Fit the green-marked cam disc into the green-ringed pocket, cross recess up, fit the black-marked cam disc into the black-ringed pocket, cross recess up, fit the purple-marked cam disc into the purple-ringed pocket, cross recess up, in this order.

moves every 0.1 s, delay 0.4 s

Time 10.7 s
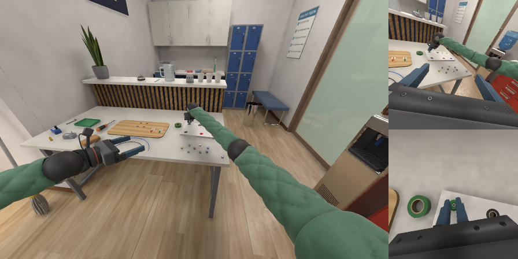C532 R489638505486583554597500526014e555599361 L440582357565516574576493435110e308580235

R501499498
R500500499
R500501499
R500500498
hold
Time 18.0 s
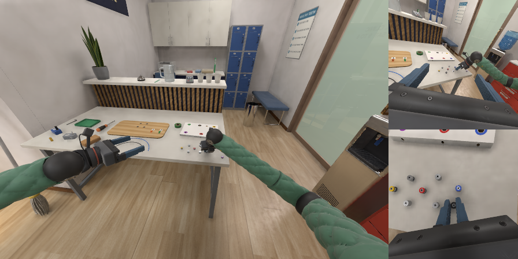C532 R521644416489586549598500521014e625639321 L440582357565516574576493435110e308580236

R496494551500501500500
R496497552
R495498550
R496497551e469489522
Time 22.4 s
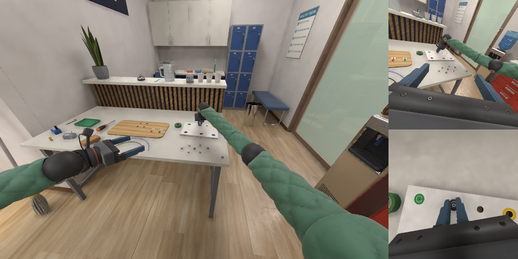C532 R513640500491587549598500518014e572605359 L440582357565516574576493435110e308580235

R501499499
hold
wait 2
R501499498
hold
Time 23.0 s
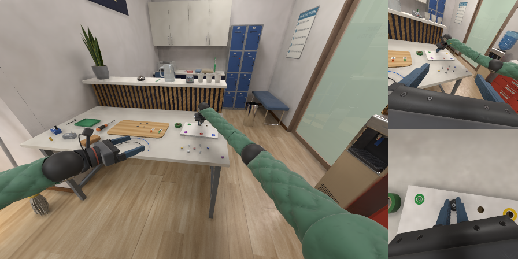C532 R512640501491587549598500518014e572604359 L440582357565516574576493435110e308580235

R501500498
R501500499
R501501499
R501500499
R501501498
hold
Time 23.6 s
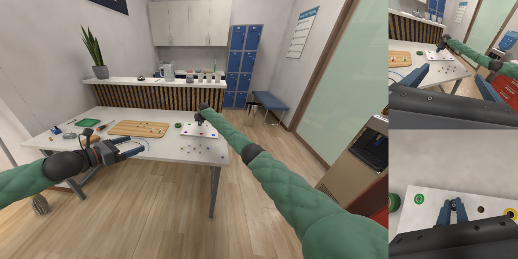C532 R512641500491587549598500518014e572605359 L440582357565516574576493435110e308580235

R501500499
hold
hold
R501498499501500500518
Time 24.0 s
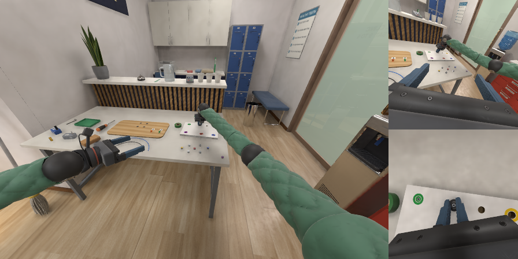C532 R512642500491587549598500518014e572605359 L440582357565516574576493435110e308580235

hold
hold
hold
hold
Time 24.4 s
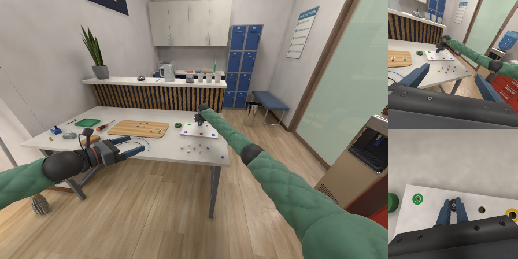C532 R512642501491587549598500518014e572605359 L440582357565516574576493435110e308580235

hold
R501492498
R502485497
R504475490
R507470479
R513477464500501501500
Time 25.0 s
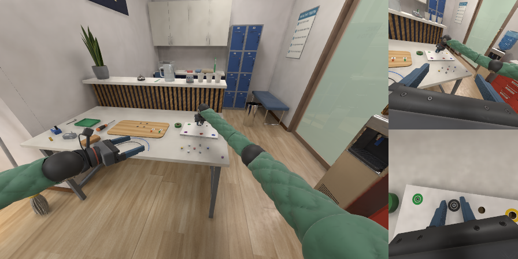C532 R512642501491586550598500518032e572605359 L440582357565516574576493435110e308580235

R517490453499502501500e535525483
R520498447e538530478
R518499447499501500500
R519500446
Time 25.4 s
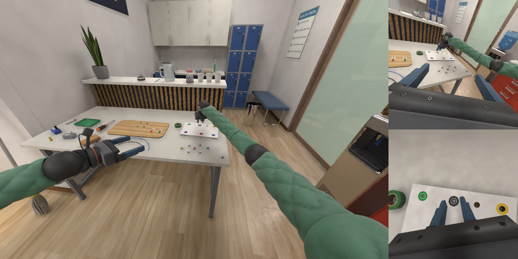C532 R514634496491586550598499518032e578606358 L440582357565516574576493435110e308580235

R519500446500501500500
R519500446500502500500
R519501445
R519500445499501500500e530517474
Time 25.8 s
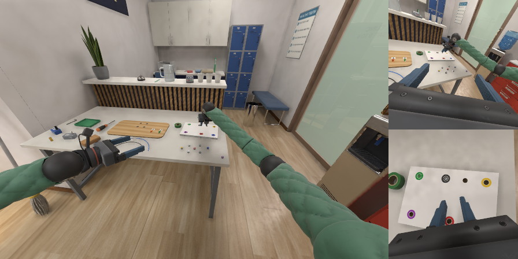C532 R520631476492586550599500516032e596617350 L440582357565516574576493435110e308580235

R519500447499501501500e528516474
R519500446499502501500e528513474
R520500445e529511473
R519500445499501500500
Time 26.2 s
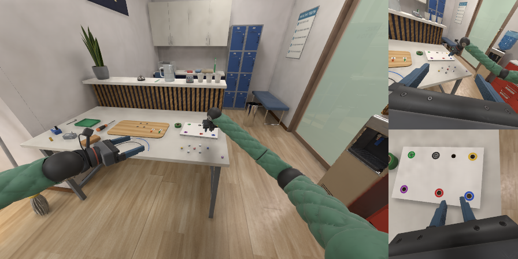C532 R528631454493586551599499514032e613624339 L440582357565516574576493435110e308580236

R519500446499501500500
R518500448499502500500
R517502453
R513508462
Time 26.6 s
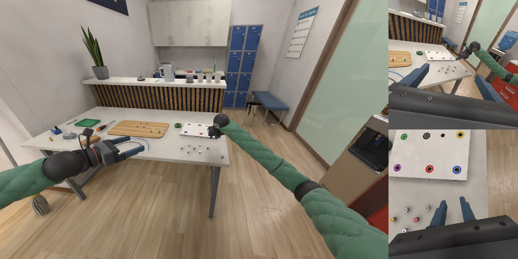C532 R535631432494586550599500512032e627630327 L440582357565516574576493435110e308580236

R510515474
R506523485
R503527492
R501522497
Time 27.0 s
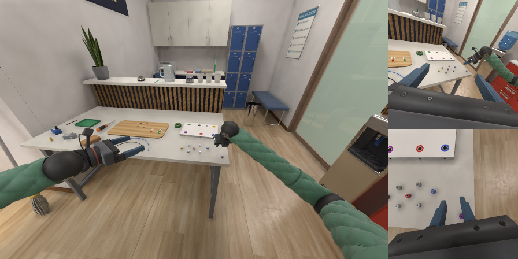C532 R542631411495586550600500510032e639632315 L440582357565516574576493435110e307580236

R501515499
R501508499
hold
hold
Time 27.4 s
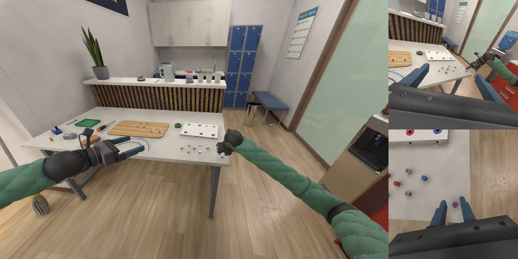C532 R545640404495587550600500510032e644635307 L440582358565516574576493435110e307580236

hold
hold
hold
R500499500
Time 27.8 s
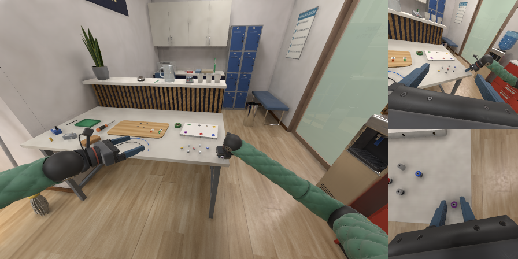C532 R545645404495587550600500510032e644636306 L440582358565516574576493435110e307580236

hold
hold
hold
R502499500
R502499501500501500468
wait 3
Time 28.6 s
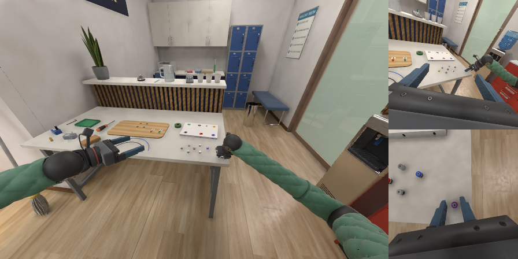C532 R545645404495587550600500510032e644636306 L440582358565516574576493435110e307580236

R501498499
R501493499
R500485500
R494474506
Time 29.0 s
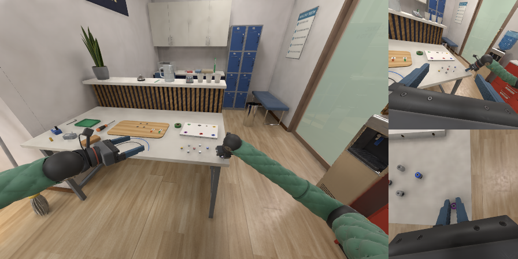C532 R545645404495587550600500509014e644636306 L440582358565516574576493435110e307580236

R487468514500499500500
R477476526500497500500
R468488535501496500500
R463495540501496500500
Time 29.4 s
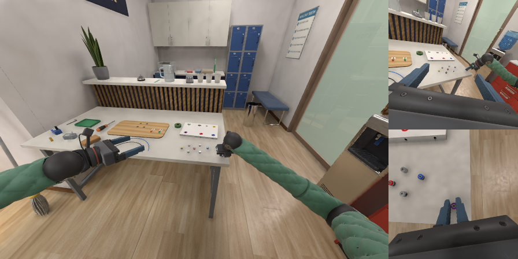C532 R544641405496587550600500509014e644635307 L440582358565516574576493435110e307580236

R463497541501496500500
R464498540500496500500
R463498541500496500500
R464498540501496501500
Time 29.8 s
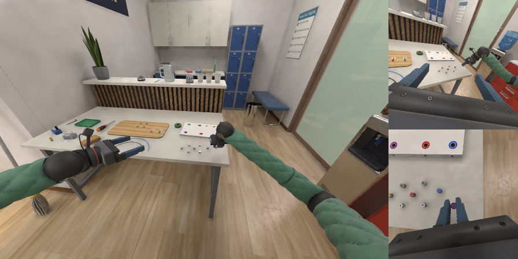C532 R533633417494587549599500513014e634633319 L440582358565516574576493435110e307580236

R463498541501496501500e455494526
R464498540501496500500e454492525
R463498540501496500500
R463498540501496500500
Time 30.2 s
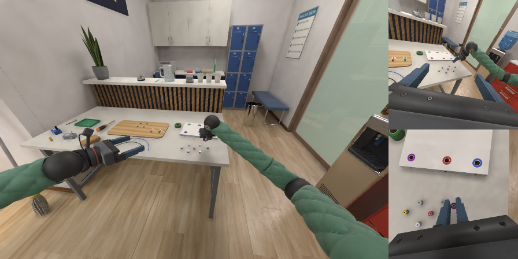C532 R518633434491587548598500519014e617631332 L440582357565517574576493435110e308580236

R463498540501496501500
R464498539501496501500
R467500537501496500500
R472504531501497500500
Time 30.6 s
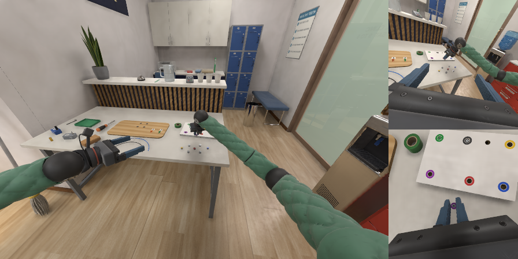C532 R502633451488587548597500524014e599627343 L440582357565516574576493435110e308580236

R480509523501498500500
R490512512
R498511504
R502508500
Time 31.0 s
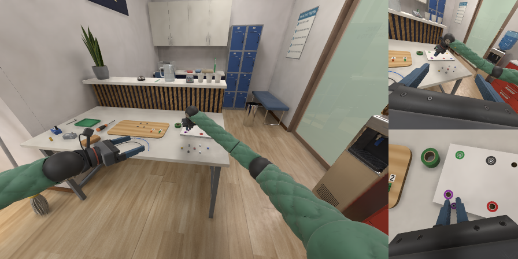C532 R487634467485587547595500530014e582619352 L440582357565516574576493435110e308580236

R502503500
hold
R500498499
hold
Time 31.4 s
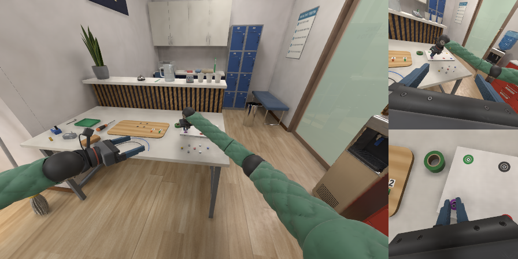C532 R483639472485587547595500531014e574617354 L440582357565516574576493435110e308580236

hold
hold
hold
R502498499
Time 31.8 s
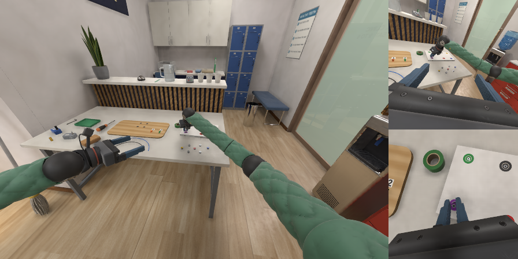C532 R483639472485587547595500531014e574617354 L440582357565516574576493435110e308580236

hold
R502498499
hold
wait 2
R501500499
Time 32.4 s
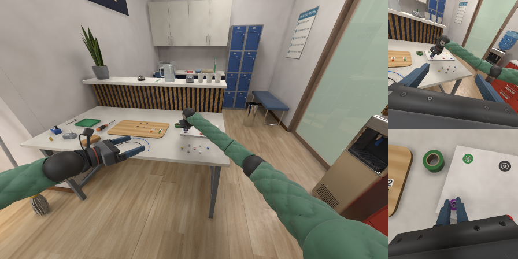C532 R483639472485587547595500531014e574617354 L440582357565516574576493435110e308580236

R500502499
R500502499
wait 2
R501499499
hold
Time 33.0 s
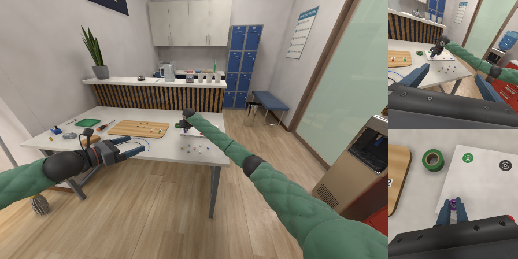C532 R483640472485587547595500531014e574617354 L440582357565516574576493435110e308580236

hold
hold
hold
R501498500
hold
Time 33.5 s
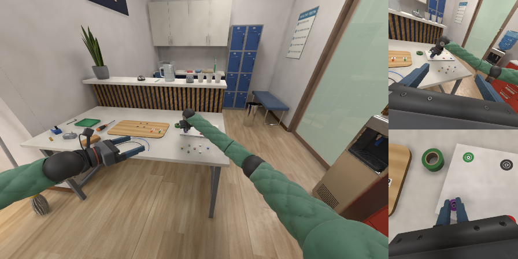C532 R483641472485587547595500531014e574618353 L440582357565516574576493435110e308580236

R500499500
R500500500
R501501499
hold
R501501499
R501501499
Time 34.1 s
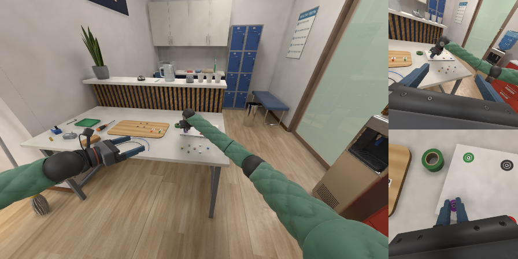C532 R483641473485587547595500531014e574618353 L440582357565516574576493435110e308580236

Re491503499
hold
hold
hold
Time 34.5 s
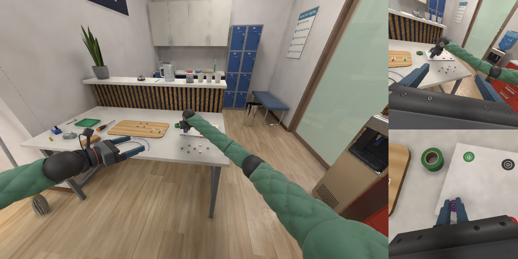C532 R483642473485587547595500531014e574618353 L440582357565516574576493435110e308580236

R501498499500500500518
hold
hold
hold
hold
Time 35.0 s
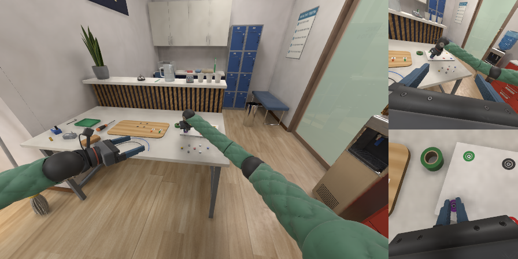C532 R483642473485587547595500531014e573619353 L440582357565516574576493435110e308580236

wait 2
R501492499
R501483498500500501540
R503470492500500501540
R506461484500500500540
R510455475500500500540
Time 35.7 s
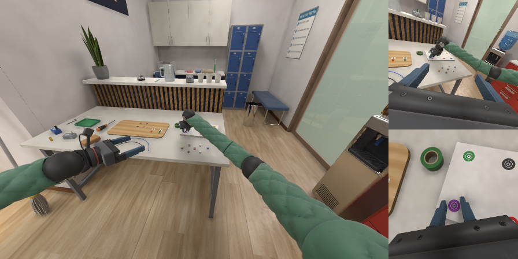C532 R483642473485587547595500531032e573619353 L440582357565516574576493435110e308580236

R511457467500500500540
R512460465500500500530
R510465468e511499499
R509473476
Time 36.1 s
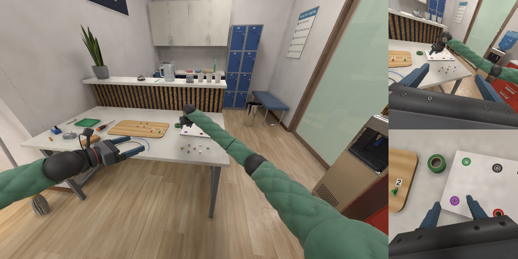C532 R484629468484587548595500531072e576616354 L440582357565516574576493435110e308580236

R505484485
R503491493
hold
hold
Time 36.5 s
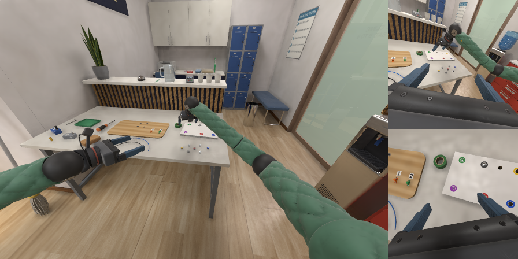C532 R488613455484586548595500531110e585615353 L440582357565516574576493435110e308580236

hold
hold
hold
hold
R500499499
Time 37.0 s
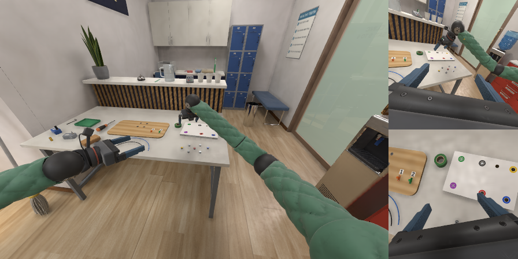C532 R489611453484587548595500531110e587614353 L440582357565516574576493435110e308580236

hold
hold
hold
hold
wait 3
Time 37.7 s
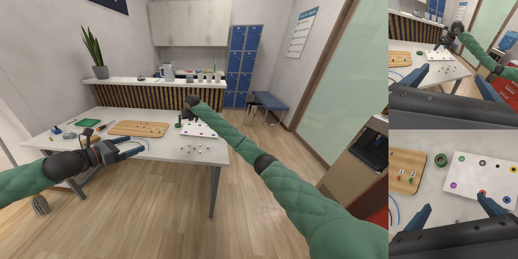C532 R489611453484587548595500531110e587614353 L440582357565516574576493435110e308580236

hold
hold
hold
hold
